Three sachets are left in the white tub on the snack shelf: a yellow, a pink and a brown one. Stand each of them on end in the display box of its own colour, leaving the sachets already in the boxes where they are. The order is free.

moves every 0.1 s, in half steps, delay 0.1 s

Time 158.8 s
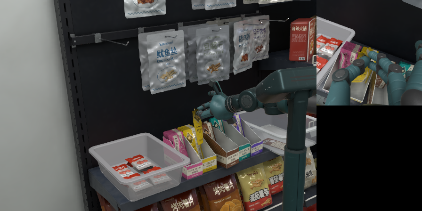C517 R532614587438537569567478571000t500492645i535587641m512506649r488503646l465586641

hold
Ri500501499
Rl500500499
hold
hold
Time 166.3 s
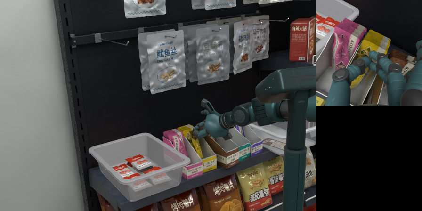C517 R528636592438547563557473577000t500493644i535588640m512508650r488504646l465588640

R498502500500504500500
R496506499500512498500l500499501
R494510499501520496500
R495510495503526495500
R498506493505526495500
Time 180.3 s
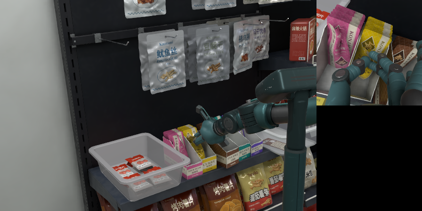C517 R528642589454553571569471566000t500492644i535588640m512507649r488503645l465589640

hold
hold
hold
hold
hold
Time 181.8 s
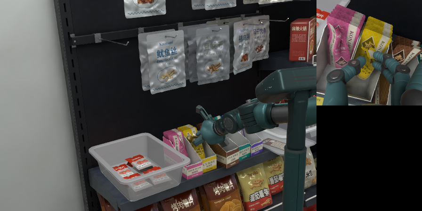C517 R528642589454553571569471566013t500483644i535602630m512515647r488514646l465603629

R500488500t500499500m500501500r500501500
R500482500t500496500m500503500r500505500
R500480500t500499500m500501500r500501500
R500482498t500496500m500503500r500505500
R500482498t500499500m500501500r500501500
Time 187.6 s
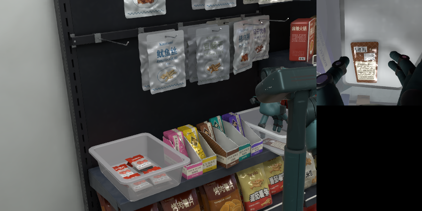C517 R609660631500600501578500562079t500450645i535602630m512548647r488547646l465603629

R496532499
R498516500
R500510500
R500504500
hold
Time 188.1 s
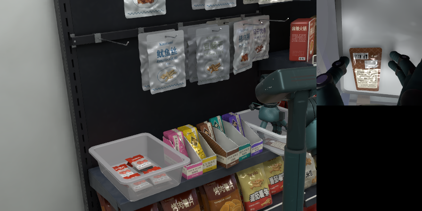C517 R609664631499600500578500562079t500450645i535602630m512548647r488547646l465603629

Rt500500499
Rt500504500m500497500r500496500
Rt500505500m500495500r500495500
Rr500495500
Rm500495500r500495500
Rm500495500r500495500
Rt500502500m500495500r500495500
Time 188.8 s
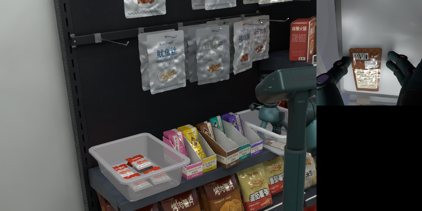C517 R609664631500600500578500562069t500454645i535602630m512542647r488541646l465603629

Rt500504500m500495500r500495500
Rt500504500m500495500r500495500
Rt500504500m500495500r500495500
Rt500505500m500495500r500495500
Rm500495500r500495500
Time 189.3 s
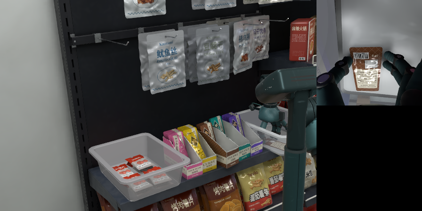C517 R609664631500600500578500562059t500458645i535602630m512535647r488534647l465603629

Rt500505500m500495500r500495500
Rt500505500m500495500r500495500
Rt500505500m500495500r500495500
Rt500505500m500494500r500495500
Rt500505500m500494500r500495500
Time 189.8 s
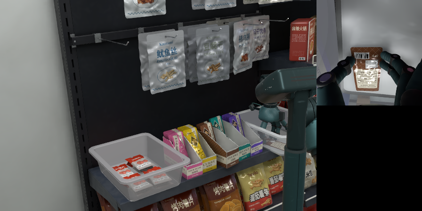C517 R609664631500600500578500562046t500463645i535602630m512528647r488527647l465603629

Rt500506500m500494500r500495500
Rt500506500m500494500r500495500
Rt500506500m500494500r500495500
Rt500506500m500494500r500495500
Rt500506500m500494500r500495500
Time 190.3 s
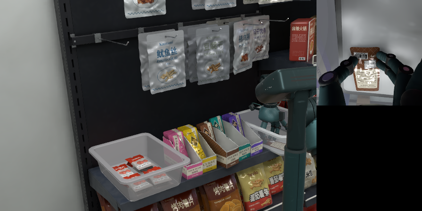C517 R609664631500600500578500562033t500469645i535602630m512520647r488521647l465603629

Rt500506500m500494500r500495500
Rt500507500m500494500r500495500
Rt500507499m500494499r500494499
Rt500507499m500494499r500494499
Rt500507499m500494500r500495500
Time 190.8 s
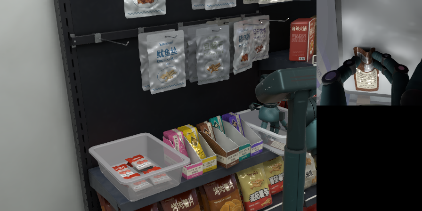C517 R609664631499600500578500562020t500475645i535602630m512512647r488514647l465603629

Rm500495500r500495500
Rt500506500m500495500r500495500
Rt500506500m500494500r500495500
Rm500494500r500495500
Rt500506500m500495500r500495500
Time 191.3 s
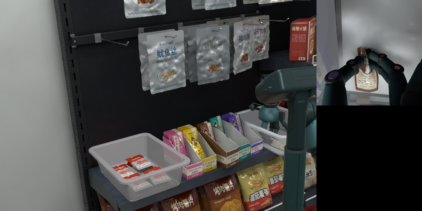C517 R609664631500600500578500562006t500481645i535602630m512504647r488507647l465603629

Rt500506500r500494500
Rt500506499
Rt500503499m500497499r500498499
Rt500507497i500499501m500494497r500495497l500499501
Rt500510496i500496504m500492496r500493496l500495504
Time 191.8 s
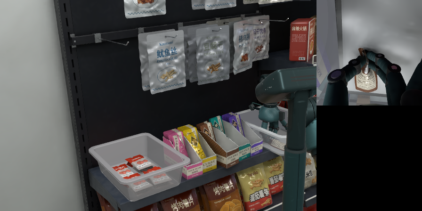C517 R609664631499600500578500562001t500484645i535602630m512502648r488503647l465603629

Rt500511496i500492506m500491496r500492497l500492507
Ri500493506r500492497
Ri500494505l500494505
Ri500493505l500493505
Ri500494504r500492496
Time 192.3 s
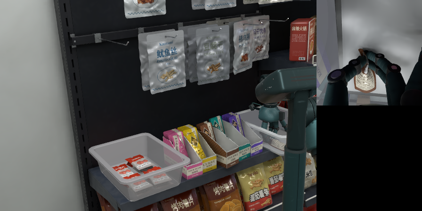C517 R609664631500600500578500562000t500484645i535594636m512502648r488503647l465594636

R500500500l500496503
Ri500496502l500496502
Ri500495503
R500498500i500495503l500498501
Ri500495503l500496502
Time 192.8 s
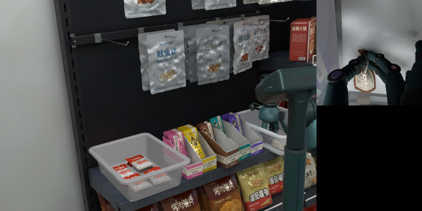C517 R609664631500600500578500562000t500485645i535586642m512502648r488503647l465587641

Rl500495503
Ri500498501
Rl500497502
hold
hold
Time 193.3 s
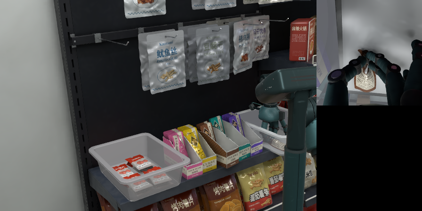C517 R609664631500600500578500562000t500485645i535582644m512502648r488502647l465582644

Ri500499500l500501499
hold
Ri500499500l500501499
Ri500498501l500499500
Ri500497501l500497501
hold
R500496500502500500500l500497501
R500480500510500500500
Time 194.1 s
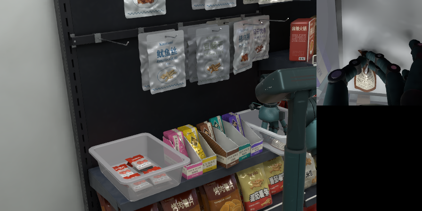C517 R609664631500600500578500562000t500485645i535577645m512502648r488502647l465579644

R501462502520500501500
R501444502528500503500
R501434502534502504500
R502428500540504506500
R500428500542508506500
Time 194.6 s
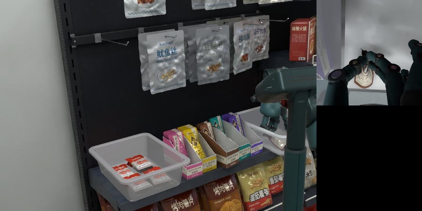C517 R609652632497598520579489561000t500485645i535577645m512502648r488502647l465578645

R500430500539512508500
R498432500537514509500
R499432496536516511500
R496432491538516514500
R490428483537516515500
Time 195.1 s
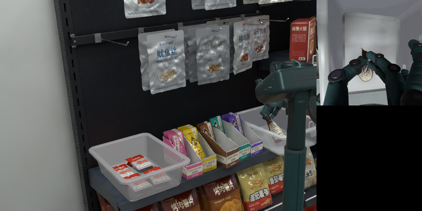C517 R609635632495586551586478546000t500485645i535577645m512502648r488502647l465578645

R478426474535514517500
R462426464534512521500
R449426456533510525500
R444430453533506527500
R439442454531502526500
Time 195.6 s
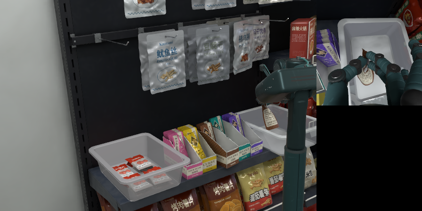C517 R601617625489566574594482530000t500486645i535577645m512502648r488502647l465578645

R441470465530494522500
R434496475527484517500
R423512477521472514500
R410514471516464510500
R406510462512460509500
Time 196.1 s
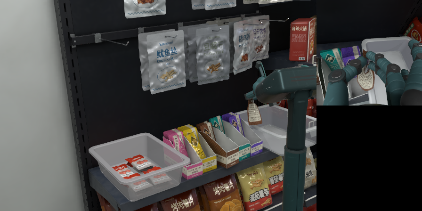C517 R583612617470545584592490538000t500486645i535577645m512502648r488502647l465578645

R408504456508458508500
R412500449508458508500
R415498444506458508500
R423494438508458508500
R433490438509460506500
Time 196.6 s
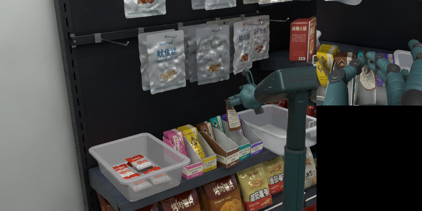C517 R561613605441536572575491566000t500486645i535577645m512501647r488502646l465578645

R449490446507466504500
R466492463503476503500
R484496482501486502500
hold
R500500500
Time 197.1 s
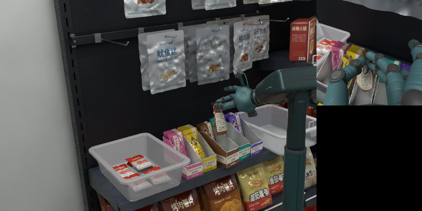C517 R551611595426531560560490579000t500486645i535577645m512501647r488502646l465578645

hold
hold
hold
hold
hold
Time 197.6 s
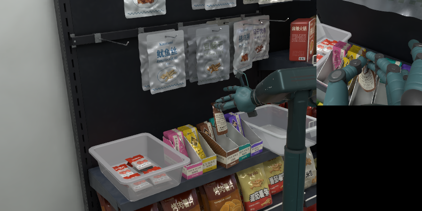C517 R551611595426531559560490580000t500486645i535577645m512501647r488502646l465578645

hold
hold
hold
hold
hold
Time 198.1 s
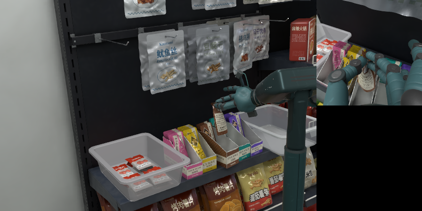C517 R551611595426531559560490580000t500486645i535577645m512501647r488502646l465578645

hold
hold
hold
hold
hold
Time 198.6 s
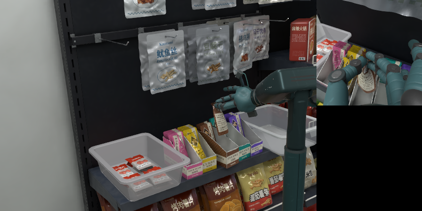C517 R551611595426531559560490580000t500486645i535577645m512501647r488502646l465578645

hold
hold
hold
hold
hold
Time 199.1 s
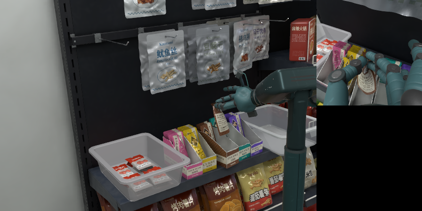C517 R551611595426531559560490580000t500486644i535577645m512501647r488502646l465578645

hold
hold
hold
hold
hold
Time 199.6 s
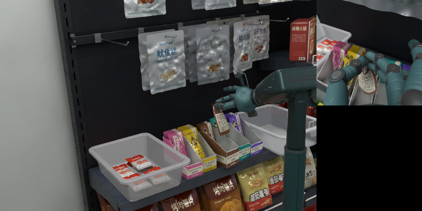C517 R551611595426531559560490580000t500486644i535577645m512501647r488502646l465578645

hold
hold
hold
hold
hold
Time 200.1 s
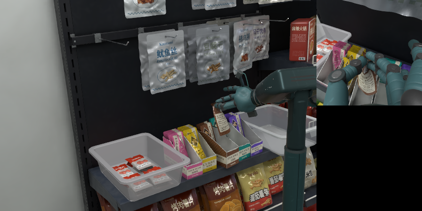C517 R551611595426531559560490580000t500486644i535577645m512501647r488502646l465578645

hold
hold
hold
hold
hold
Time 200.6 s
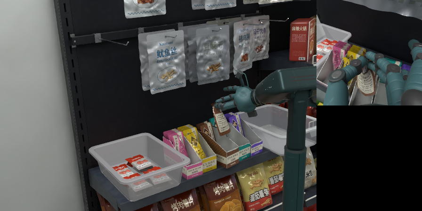C517 R551611595426531559560490580000t500486644i535577645m512501647r488502646l465578645

hold
hold
hold
hold
hold
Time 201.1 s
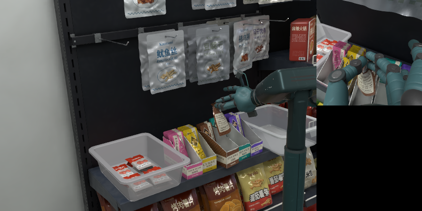C517 R551611595426531559560490580000t500486644i535577645m512501647r488502646l465578645

hold
hold
hold
hold
hold
